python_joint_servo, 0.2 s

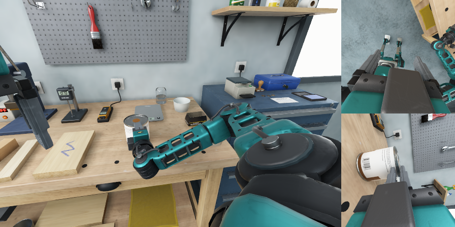R joints 52 67 -86 113 -28 -88 22, 508 -427 996, 80 -61 0, 0 0 100, 14. L joints 123 4 -86 87 122 -97 86, 341 -61 1205, 0 0 -100, 0 -100 0, 94. Torso joints 233. Camera 93 -74 1336, 52 -72 -46, -81 -58 0
right.servo_j([0.900, 1.168, -1.500, 1.966, -0.492, -1.538, 0.391])
right.gripper.move(0.014)
left.servo_j([2.139, 0.071, -1.497, 1.519, 2.135, -1.699, 1.506])
left.gripper.move(0.094)
torso.move(0.233)

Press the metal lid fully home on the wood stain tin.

right.servo_j([0.891, 1.176, -1.500, 2.007, -0.497, -1.570, 0.382])
